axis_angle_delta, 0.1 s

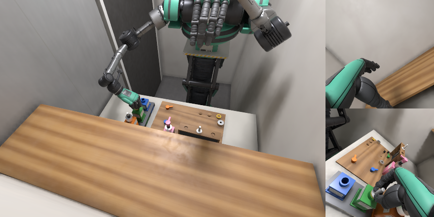R 482 -316 150, -1 3 -100, 1 100 3, 1, tips 14 35 124, 24 51 125, 6 51 124, -10 42 60, -21 40 54. L 578 4 626, 50 0 -87, -87 0 -50, 96, tips 15 12 123, 21 -106 124, 4 -106 125, -13 -107 122, -28 -104 102. Base. Camera 980 46 855, -57 -23 -78, -28 96 -8

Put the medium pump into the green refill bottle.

right position: 0.0 -0.2 -1.1; rotation: -0.76 0.65 0.07 0.7; gripper: 0.0; thumb: 0.2 0.8 -0.2; index: -0.1 -0.2 -0.1; middle: 0.0 0.0 -0.1; ring: 0.0 0.0 0.0; little: 0.0 0.0 0.1
left position: 0.4 -0.2 -0.1; rotation: 0.49 0.87 -0.01 0.2
base: 0.0 0.0 0.0
